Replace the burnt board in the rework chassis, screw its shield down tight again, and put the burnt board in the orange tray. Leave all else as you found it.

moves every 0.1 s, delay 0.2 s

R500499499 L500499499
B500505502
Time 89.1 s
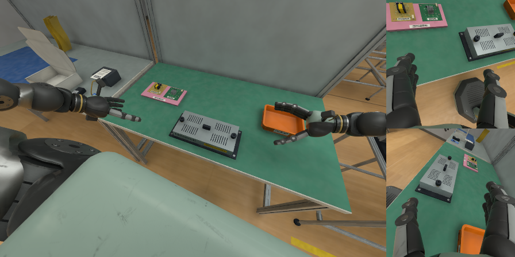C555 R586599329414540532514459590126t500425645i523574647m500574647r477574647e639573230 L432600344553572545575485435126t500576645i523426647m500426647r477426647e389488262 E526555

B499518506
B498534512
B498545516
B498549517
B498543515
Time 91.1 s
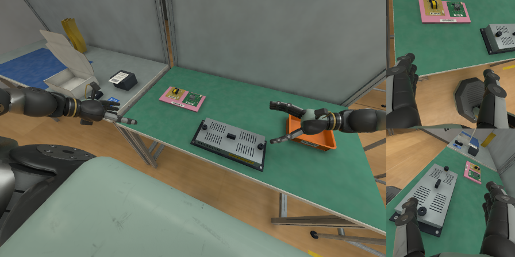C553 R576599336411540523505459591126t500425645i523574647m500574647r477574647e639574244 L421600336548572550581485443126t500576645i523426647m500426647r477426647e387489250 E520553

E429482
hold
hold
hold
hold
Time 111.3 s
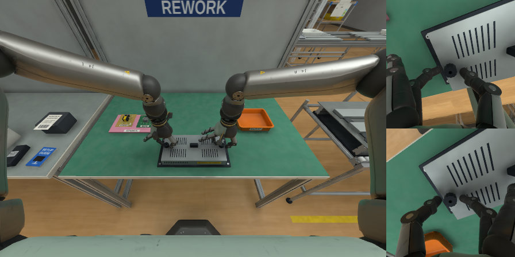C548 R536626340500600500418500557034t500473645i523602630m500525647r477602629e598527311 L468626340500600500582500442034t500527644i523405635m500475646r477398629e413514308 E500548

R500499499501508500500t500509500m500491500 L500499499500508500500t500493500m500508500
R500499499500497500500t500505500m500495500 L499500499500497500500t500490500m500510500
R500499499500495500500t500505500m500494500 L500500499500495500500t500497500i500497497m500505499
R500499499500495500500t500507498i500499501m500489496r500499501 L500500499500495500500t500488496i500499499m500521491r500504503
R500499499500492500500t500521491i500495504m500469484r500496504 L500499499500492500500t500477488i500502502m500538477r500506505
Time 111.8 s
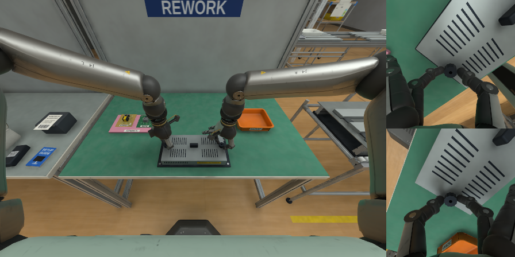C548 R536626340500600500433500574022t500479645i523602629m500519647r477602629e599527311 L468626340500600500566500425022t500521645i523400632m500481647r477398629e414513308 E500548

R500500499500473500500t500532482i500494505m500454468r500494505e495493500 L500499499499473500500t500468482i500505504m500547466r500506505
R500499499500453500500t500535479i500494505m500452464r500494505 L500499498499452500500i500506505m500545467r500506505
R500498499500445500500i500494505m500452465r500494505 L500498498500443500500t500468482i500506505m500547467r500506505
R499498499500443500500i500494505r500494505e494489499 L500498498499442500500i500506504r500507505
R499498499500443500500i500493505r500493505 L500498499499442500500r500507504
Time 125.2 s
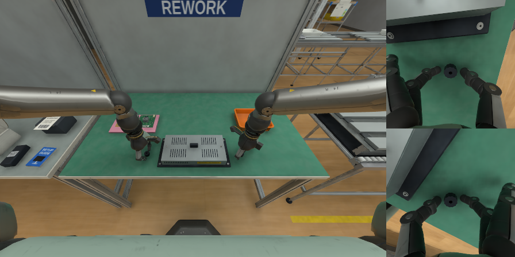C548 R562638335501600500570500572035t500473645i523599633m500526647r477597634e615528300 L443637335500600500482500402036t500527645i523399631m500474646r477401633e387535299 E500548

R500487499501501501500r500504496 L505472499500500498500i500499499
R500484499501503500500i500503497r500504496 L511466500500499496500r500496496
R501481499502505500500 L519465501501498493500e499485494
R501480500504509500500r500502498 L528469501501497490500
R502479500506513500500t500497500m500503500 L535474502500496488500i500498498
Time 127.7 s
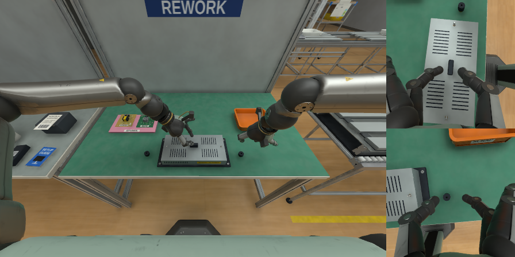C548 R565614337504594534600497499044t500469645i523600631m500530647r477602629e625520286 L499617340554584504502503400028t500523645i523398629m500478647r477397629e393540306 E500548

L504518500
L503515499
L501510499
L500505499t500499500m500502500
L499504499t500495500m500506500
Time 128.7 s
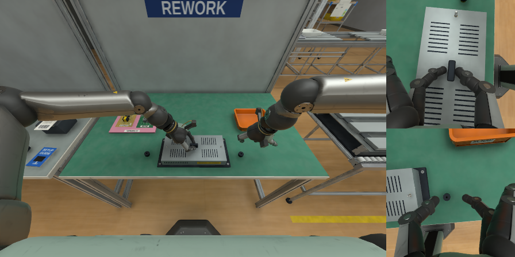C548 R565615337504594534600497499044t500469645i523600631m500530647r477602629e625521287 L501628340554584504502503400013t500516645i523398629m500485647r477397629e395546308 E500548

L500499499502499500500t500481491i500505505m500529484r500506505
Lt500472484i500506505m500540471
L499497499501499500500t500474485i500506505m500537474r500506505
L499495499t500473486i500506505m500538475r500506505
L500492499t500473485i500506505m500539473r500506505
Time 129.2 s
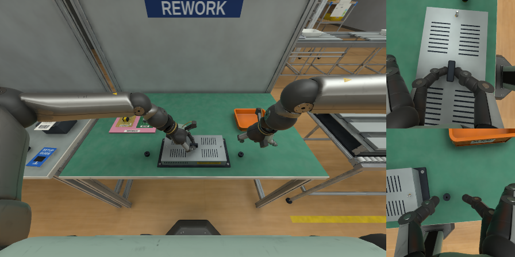C548 R565615337504594534600497499044t500469645i523600631m500530647r477602629e625521286 L501628340554584507504506400007t500514644i523403634m500489646r477403634e395546307 E500548

L500489499t500472484i500507505m500540471r500507505
L499484499r500507504
L499480499
L500481499t500473485i500503502m500540472r500505503
L500486498i500503502r500507504
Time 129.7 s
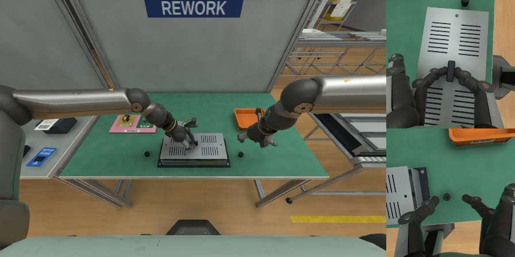C548 R565615337504594534600497499044t500469645i523600631m500530647r477602629e625521286 L501620340554584508504506400007t500514644i523411640m500489646r477413640e394543307 E500548

L499492498
hold
hold
hold
L500499505
L500499512
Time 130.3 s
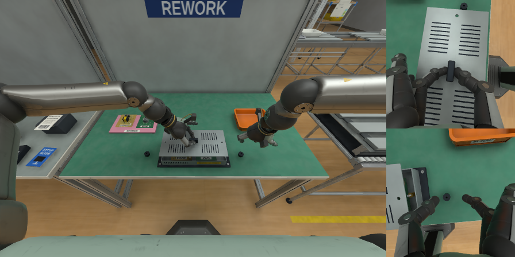C548 R565615337504594534600497499044t500469645i523600631m500530647r477602629e625521286 L501618340554584507504506400007t500514644i523414642m500489646r477419644e394542306 E500548

L500499522e508497505
L500498531e511496507
L500498540e516498510
L500498546501500499500e521500512
R499499499 L500500549e526503514
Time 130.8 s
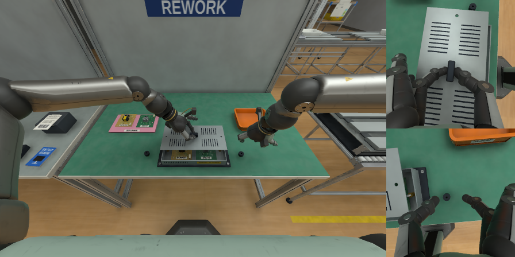C548 R565614337504594534600496499044t500469645i523600631m500530647r477602629e625520286 L501617352554584507504506400007t500514644i523414642m500489646r477419644e399540310 E500548

L499503547e528503514
L499509543e528505513
L500515536
L500523528
L500529520
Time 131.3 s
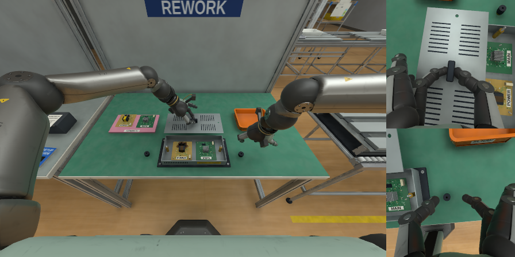C548 R565614337504594534600496499044t500469645i523600631m500530647r477602629e625520286 L501620377555583507504506400007t500514644i523414642m500489646r477419644e413542316 E500548

L499531511
L498528505
L499520501
L499512499
L500506498
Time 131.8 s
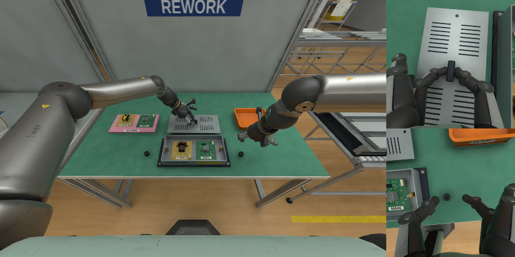C548 R565613337504594534600497499044t500469645i523600631m500530647r477602629e625520286 L501636386555583507504507400007t500514644i523414642m500489646r477419644e420552319 E500548

L500502499
hold
hold
L499501499t500486494m500523489
Lt500501500m500501500
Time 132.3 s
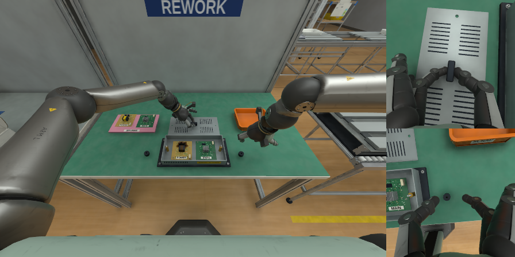C548 R565613337504594534600497499044t500469645i523600631m500530647r477602629e625520286 L501638386555583508504507400010t500515644i523414642m500488646r477419644e421553320 E500548

Lm500499500
hold
Lt500500499
Lt500501500m500500499
Lt500505500i500499499m500496500r500499499
Lt500507501i500492494m500493500r500492496
Lt500508501i500491494r500483489
Lt500508501i500489492r500486491
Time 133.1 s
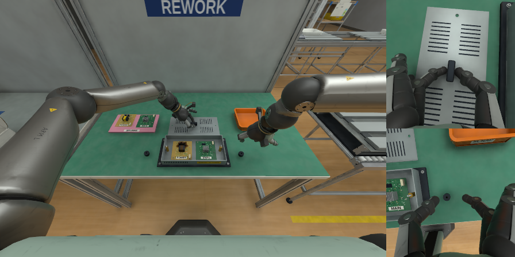C548 R565613337504594534600497499044t500469645i523600631m500530647r477602629e625520286 L501639386555583508504507400017t500518644i523413641m500484646r477418643e421553319 E500548

R498499499 L499497498t500507501i500490492r500490493
R494500499 L499492498t500506501i500494495r500492493e501494501
R489500499 L496485499502501501500t500502501r500494495e499486499
R484500499 L490478500504504502500t500497500r500496496e496483498
R477501499 L480474500506507504500t500502500i500497497m500494500
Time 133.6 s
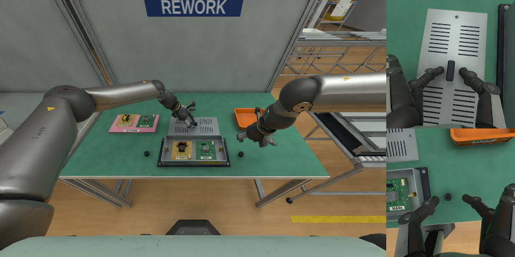C548 R562614337503594534600497499044t500469645i523600631m500530647r477602629e623519288 L500636386554584508503508400029t500526645i523401632m500480646r477401633e420550319 E500548

R471502499 L471471501509510506500t500506500m500491501
R467502499 L462473502512514508500m500491500
R464501499 L455476502514517509500i500497497m500494500
R462501500e462493524 L451481502514519510500e485473488
R461502500e460494522 L450486502513519511500
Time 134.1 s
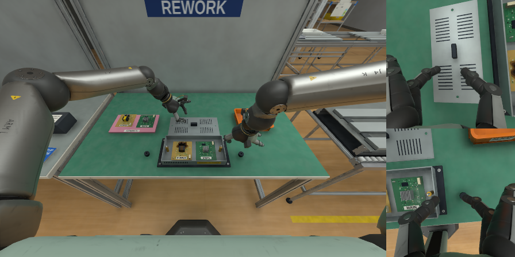C548 R547616337504594534600496499044t500469645i523600631m500530647r477602629e609516300 L483622387546588513479525406042t500531645i523401632m500471646r477401633e410537315 E500548

R461502499e460497520 L449490502513519512500
R462501499e462499517 L448495502512519512500e486489490
R463501499e462500515 L448497503512519512500e485497491
R462501499e462501513 L448499503511520513500e484501491
R462501499 L448499503511520513500e485503492
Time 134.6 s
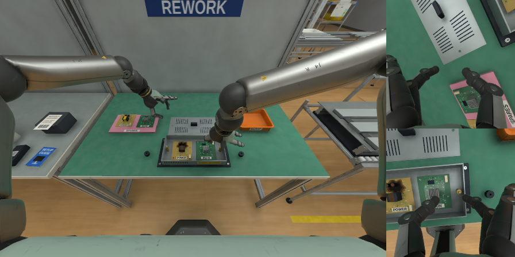C548 R524617337504594534600496499044t500469645i523600631m500530647r477602629e587514310 L452618389531593521437537431044t500532645i523400632m500470646r477401633e401528307 E500548

R462502500 L447499503510520513500e484506491
R463503500 L448500503509520514500e486507492
R463504499 L447502503509520515500e487506492
R464504499 L449504503508520515500e488508493
R467504499 L448506502508520515500e488509493
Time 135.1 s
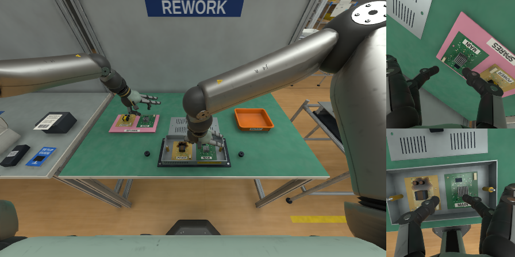C548 R503619337504594534600496499044t500469645i523600631m500530647r477602629e566515315 L422619391517595528409526467044t500532645i523400632m500470646r477401633e391530301 E500548

R473504499 L453506502507518514500e490508494
R479503499 L460506502505516512500e493509496
R484502499 L470505501504513510500
R489502499 L478503500503508508500
R494500499 L489500500502504505500
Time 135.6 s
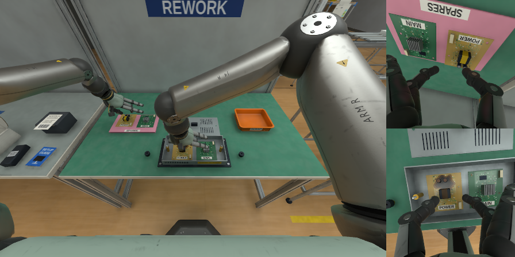C548 R490621337504594534600496499044t500469645i523600631m500530647r477602629e552518315 L401622393506594533400507497044t500532645i523400632m500470646r477401633e385534297 E500548

L497499500e501504502
L501498499500501500500e502506504
Le502503503
hold
hold
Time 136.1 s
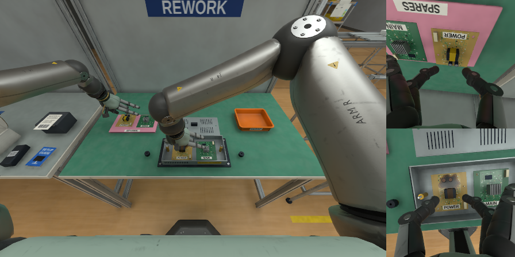C548 R488621337504594534600496499044t500469645i523600631m500530647r477602629e550518315 L397623393504594534400504502044t500532645i523400632m500470646r477401633e384535296 E500548

hold
R502500499
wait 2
R501499498
hold
R501499499
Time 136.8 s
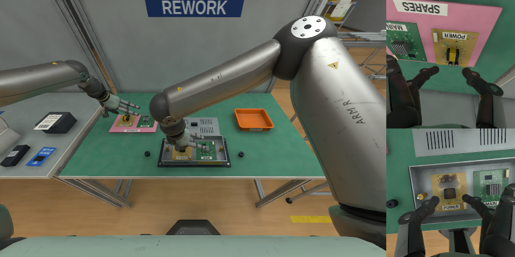C548 R489622337504594534600496499044t500469645i523600631m500530647r477602629e550519315 L397623393504594534400504501044t500532645i523400632m500470646r477401633e384535296 E500548

R501503500 L501503499
R501509501 L501508499
R500515502 L501515500
R500519502 L500519502
R501519501 L500518501
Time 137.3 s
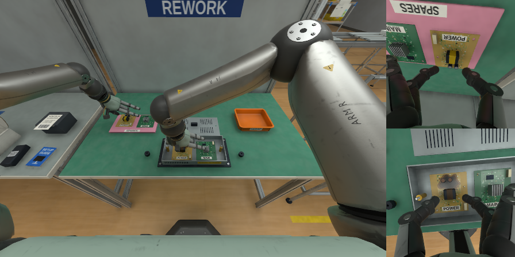C548 R488625338504594534600496499044t500469645i523600631m500530647r477602629e549521316 L397627393504594534400504501044t500532645i523400632m500470646r477401633e385537297 E500548

R501516500 L501515500
R501510500 L501509499
R501506499t500502500i500502498m500497500 L501505498t500498500i500497497m500501500
R501503499t500506500m500494500 L501503498t500494500m500505500
R501503499t500509500m500491500 L501502499t500491500m500508500
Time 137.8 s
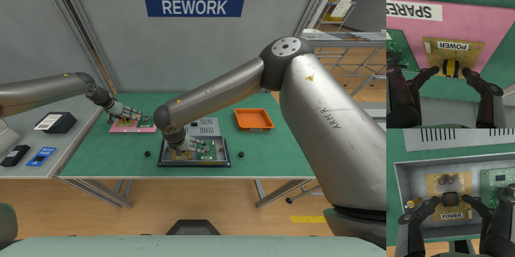C548 R488633339504594534600496499042t500469645i523600632m500529647r477602629e548526318 L397635394504594534400504501043t500531645i523400632m500470646r477401633e385541299 E500548

Rt500511500i500503497m500489500 Lt500489500i500497497m500511500
R501500499500500499500t500504499i500503497m500494498 L501499499t500497500m500502500
Rt500516495i500501499m500477491r500496503 L501499499500501499500t500490497i500498498m500515496r500497498
R501499499t500526488i500498501m500462479r500494505 Lt500479491i500501501m500530486r500501500
R501497499t500533483i500496503m500455471r500494505 L501495498t500474488i500504503m500538480r500504503
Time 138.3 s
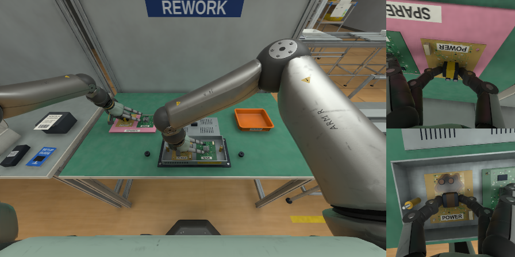C548 R488634339504594534600496499026t500477645i523598633m500521646r477602630e547527318 L397635394505594534400504502028t500523645i523401632m500478646r477401633e385541299 E500548

R501494499t500529486i500494504m500458475r500494505 L501490498i500506504r500506505
R501487499t500524490i500494504m500465482r500494505 L501483499t500473488i500506505m500538480r500506505
R501481499t500518493i500496503m500473488r500493505 L501480499i500507505m500538479r500507505
R501480499t500516494m500475489r500493504 L501481499t500471486i500507504m500541476
R501484498r500493504 L501486499t500469484i500506504m500545472r500504503
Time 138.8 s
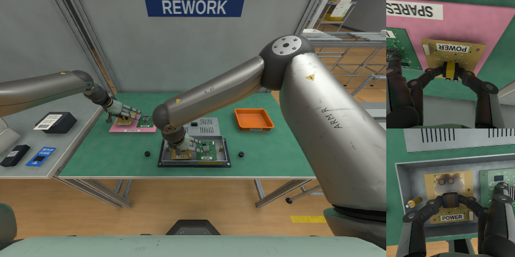C548 R488629339504594534600496499023t500479644i523586642m500520646r477593637e548524317 L397630394505594534400505502023t500521644i523408638m500480646r477407638e385539298 E500548

R500491499t500520492i500502498m500470486r500493504 Lt500466481i500504503m500548467r500505503
Rt500524490m500465482r500493504 Li500505503
R501499499t500527488m500461478r500493504 Li500502501r500502501
Rt500530485i500503498m500457474 Lt500467482i500499499r500502501
Rt500534481m500451467r500496502 L502497498i500500499r500502501
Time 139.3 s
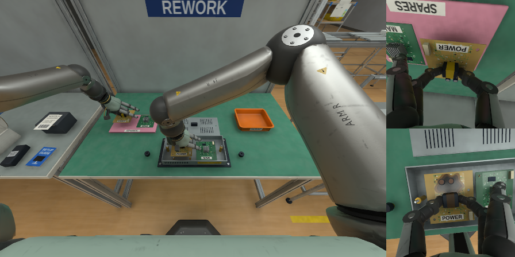C548 R489625339505594534600495499023t500479644i523584643m500520646r477581644e549521316 L397627394505594534400505502023t500520644i523416643m500480646r477414642e385538297 E500548

R502495499 L506496495
R505491499 L511494492i500503502r500503501
R514489500 L519491488i500505502
R524488501 L527488483r500503501e497492495
R536489501 L535486479i500502501r500504502e497490494
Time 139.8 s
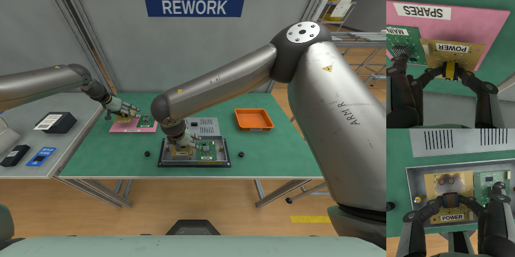C548 R491623339505594534600495499022t500479644i523585642m500520646r477579645e552520316 L402625391505594534400505502023t500520644i523417643m500480646r477418643e383536295 E500548

R544491502 L539486476i500502501r500504502e498491495
R549493503 L542487474500500499500e499493497
R552495503 L543490473e501494499
R553497502 L543493472
R553498503e548499487 L544496472
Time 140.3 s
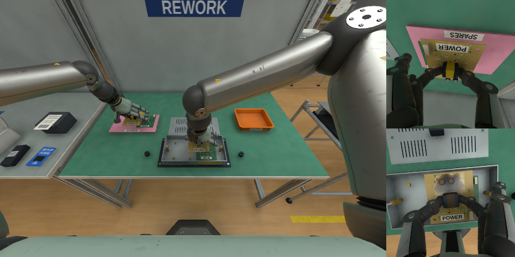C548 R517618341504594534600496499022t500479644i523585642m500520646r477579645e576515314 L424619377505594535400505502023t500520644i523422645m500480646r477422645e381531292 E500548

R554498503e548499483 L545497472
R553499503 L544498473499500500500
R553499503 L544499473
R554500503500501499500 L544499472499500499500
R554500503 L544500472e520493515
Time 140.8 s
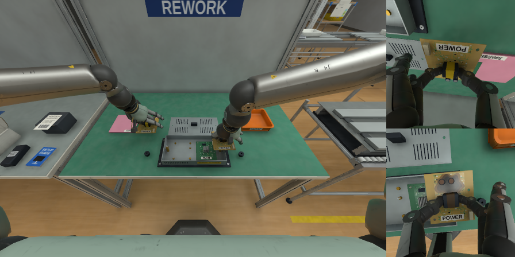C548 R546618344504594534600496499022t500479644i523585642m500520646r477579645e603517304 L448618363506594534400505502023t500520644i523422645m500480646r477422645e386529297 E500548

R553499503 L543500472
R551501502 L543500472
R551504502500500500500e539523467 L543502472
R551507503e537528466 L542504473
R551510503e529524468 L540506475499501499500
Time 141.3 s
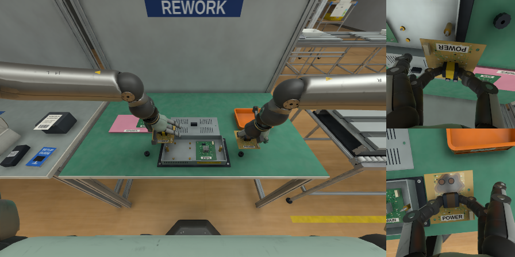C548 R575620346505594534600496499022t500479644i523585642m500520646r477579645e628525286 L472619348506594535400506502023t500520644i523422645m500480646r477422645e399526306 E500548

R547513502e523526472 L532510479
R542515502 L524513483
R534516501 L515515488
R524515501 L507515493
R514512500e505513493 L502512497
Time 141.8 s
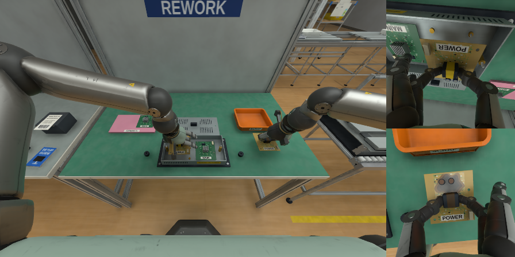C548 R596627348505594534600496499022t500479644i523586642m500520646r477579645e640538270 L486625340507594534400506503023t500520644i523422645m500480646r477422645e414528314 E500548

R506508500e502510498 L500508499
R501504499e500504501 L499504499
R499500499
hold
hold
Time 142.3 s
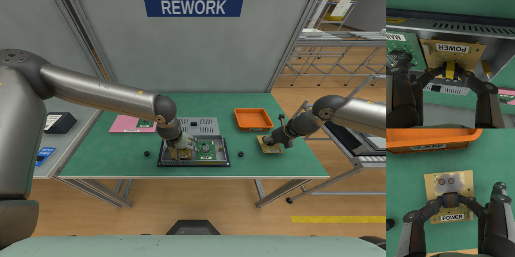C548 R601632348505594534600495499022t500479644i523586642m500520646r477579645e641542268 L487629340507594534400506503023t500520644i523422645m500480646r477422645e415530315 E500548

hold
L499499499
R497498499 L498500499
L497500499
L498499499
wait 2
R499501499 L499501499
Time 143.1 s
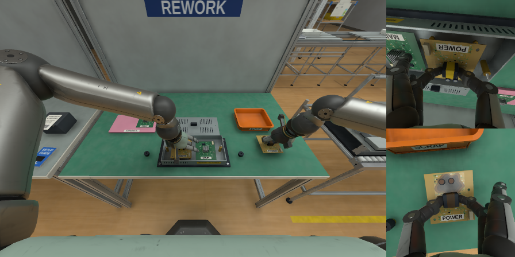C548 R600632348505594534600495499022t500479644i523586642m500520646r477579645e641542269 L486629340507594534400507503023t500520644i523422645m500480646r477422645e415531315 E500548

R499504499 L499503499
R499507499 L499505500
R500509500500500500500 L499506500
R500509500 L499507499
R499507499 L499506498
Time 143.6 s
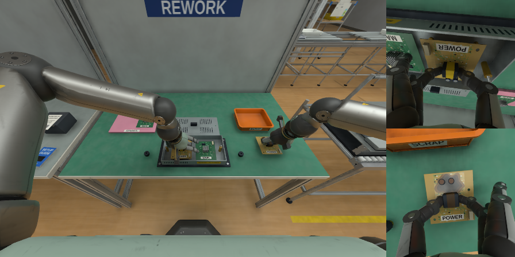C548 R600636348505594534600495499022t500479644i523586642m500520646r477579645e641543269 L486632340507594534400506503023t500520644i523422645m500480646r477422645e415532316 E500548

R499504498 L499505499
R499502499 L499503499
hold
hold
hold
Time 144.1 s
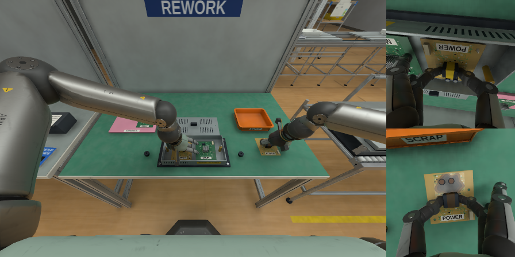C548 R600638349505594534600496499022t500480644i523586642m500520646r477579645e641544270 L486634340507594534400506503023t500520644i523422645m500480646r477422645e415534316 E500548

hold
Rt500518493i500501499m500471487 L499500499t500482493m500528487
Rt500499500i500501500m500499500 Lt500501500m500501500
Rm500500501 Lm500500501
Rm500501500 Lt500501500m500501500
Rt500499500 L500500499t500501500m500501500
Rm500500499r500502499 Lt500501500m500500499e501498500
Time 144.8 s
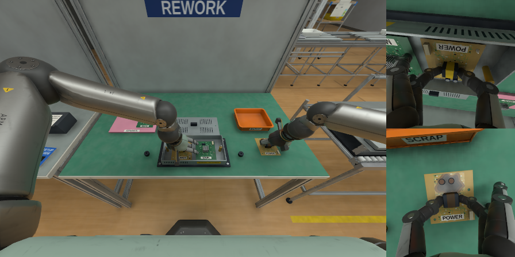C548 R600638349505594534600496499026t500478644i523586642m500522647r477579645e641544270 L486634340507594534400506503027t500522644i523422645m500477647r477422645e415534316 E500548

Rt500495500m500504499r500503499 Lt500504500m500497499
Rt500492501i500509494m500505500r500513493 Lt500505500m500496499
Rt500491501i500511492m500505500r500514492 Lt500505500
Rt500491501m500503500r500512492 Lt500505500m500499500
R499498498t500491501i500505496m500501500r500509493 L499498499
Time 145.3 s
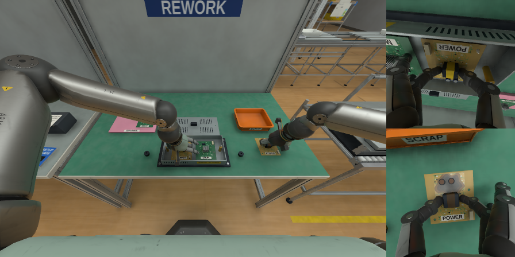C548 R600638349505594534600496499033t500475644i523590639m500526646r477586642e641544270 L486634340507594534400506503032t500524644i523422645m500475646r477422645e416533316 E500548

R499495498t500492502i500504496r500508494 L498493499
R497490499499499500500r500508493 L499486502500498498500t500501501i500496498r500495498
R494484498499498499500t500502501r500506495 L501479505499495496500i500486492m500499501r500486492
R489480496497495498500t500504500i500508493m500499501 L502475512496490492500t500499501i500476484m500502501r500476484
R482479494495492498500t500506499i500508493 L503473521493482487500t500497501m500504501
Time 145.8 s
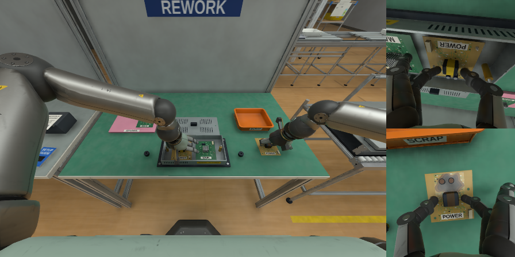C548 R600635348504594533600496500044t500465645i523595636m500528646r477600631e641543270 L486630340508594534400508501036t500528644i523421645m500474646r477420644e414531315 E500548

R475480493493488497500t500508498i500507494m500488498r500502498 L506476531490474483500t500496501e484501494
R468485490491484497500t500502500i500505495m500499500r500503497 L508483540486467479500t500499501m500501500e489511498
R463490488490482497500t500501500i500503498r500504496 L510490545483464477500t500493498i500500501m500512496r500501500e494520502
R460494487489480497500r500504496 L510495548480462477500t500498500i500499499m500501500r500499499e500524505
R459497487489480498500i500504496 L509502548477462478500e508527508
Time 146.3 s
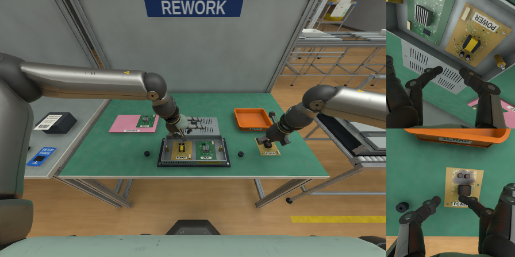C548 R587626344503597523597492522032t500472645i523599633m500522646r477599632e635536280 L490619356524594523418532453031t500526645i523398630m500477647r477398630e407534313 E500548

R461501487490481499500 L509509545476463480500i500499499r500498499
R464502487491482500500i500502498 L509513540477466482500
R471502489492485500500e479494522 L507515532479471486500
R478502492494489501500e483493516 L504514523483478489500
R485502494496493501500e487494511 L503511515488486493500
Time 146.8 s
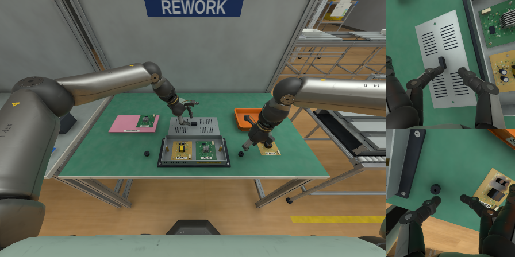C548 R565626336501600504581497558037t500472645i523603629m500526647r477599632e622531294 L497624382549587507487515402027t500524645i523397629m500479647r477397629e416549318 E500548

R492501496498496501500e492496506 L501507508493492496500
R497500498
R499499499500500500500
L500499499
hold
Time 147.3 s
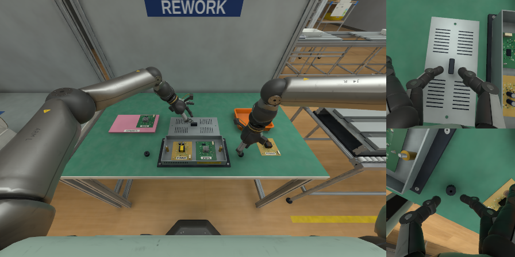C548 R561627334500600500577500564037t500472645i523603629m500526647r477599632e619529297 L498627386555584504502503400027t500524645i523397629m500479647r477397629e420554319 E500548

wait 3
R500499499
hold
R500500499
hold
hold
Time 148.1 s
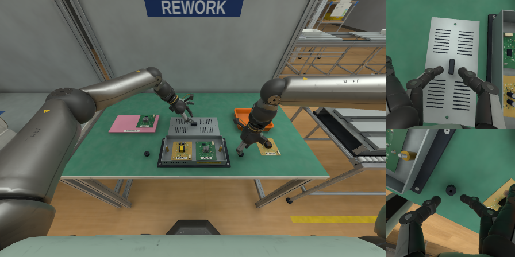C548 R561627335500600500577500564037t500472645i523603629m500526647r477599632e619529297 L498628386554584504502504400027t500524645i523397629m500479647r477397629e420554319 E500548

L502505498
L504512498
L506518498
L506520499
L503516499
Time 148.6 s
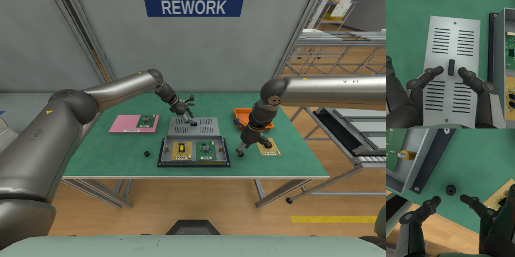C548 R561628335500600500577500564037t500472645i523603629m500526647r477599632e619529297 L499631386554584504502504400027t500524645i523397629m500479647r477397629e422557319 E500548

L500510499t500498500m500502500
L499505498t500495500m500506500
L499503498t500491500m500509500
Lt500490500m500506500
Lt500495500m500506500
